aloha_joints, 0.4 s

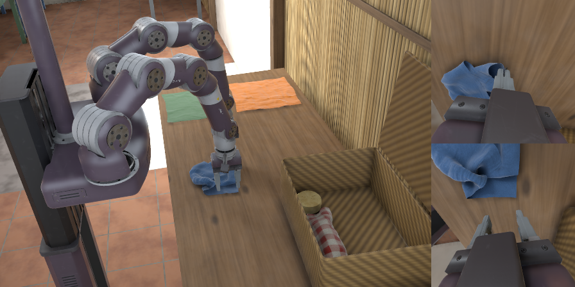R joints -41 60 37 62 1 22 -48, 380 90 68, -1 0 -100, 100 -3 -1, 56. L joints 20 68 22 82 1 8 68, 418 316 43, -1 0 -100, 100 -3 -1, 2. Torso joints 882. Base. Camera 204 -1091 1011, 10 83 -54, 98 -17 -8
[0.341, 1.181, 0.387, 1.431, 0.015, 0.147, 1.181, 0.02, -0.716, 1.045, 0.642, 1.079, 0.011, 0.376, -0.837, 0.60, 0.882, 0.000, 0.000, 0.000]

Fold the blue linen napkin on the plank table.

[0.389, 1.201, 0.361, 1.388, -0.032, 0.197, 1.180, 0.01, -0.735, 1.094, 0.605, 1.027, 0.012, 0.415, -0.819, 0.60, 0.882, 0.000, 0.000, 0.000]
